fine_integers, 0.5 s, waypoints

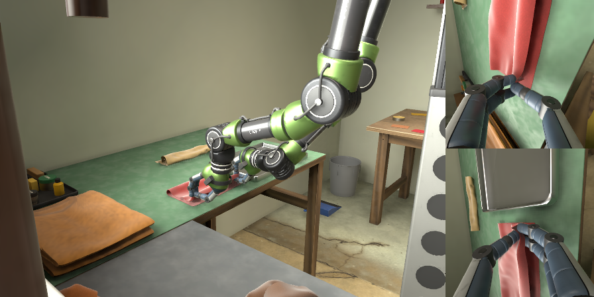R 500 -81 34, 62 -39 -68, -70 12 -70, 0, tips 0 -6 145, 12 4 147, -12 5 147. L 537 125 31, 69 -13 -71, -70 12 -70, 0, tips 0 -6 141, 12 -14 145, -12 -12 144. Base. Camera -74 1053 534, 46 -83 -30, -87 -48 -1
49985,-8099,3429,-15769,21254,-10764,0,0,-621,14547,1152,440,14692,-1152,473,14733,53728,12506,3113,-16220,19406,-8034,0,0,-614,14091,1151,-1434,14533,-1151,-1193,14448,0,0,0

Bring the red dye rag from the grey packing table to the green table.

50007,-8069,3433,-15759,21278,-10775,2437,0,-2345,14533,1152,2188,14684,-1151,2193,14635,53742,12515,3100,-16219,19405,-8033,2498,0,2129,14521,1151,-2304,14679,-1151,-2262,14656,7,0,-1
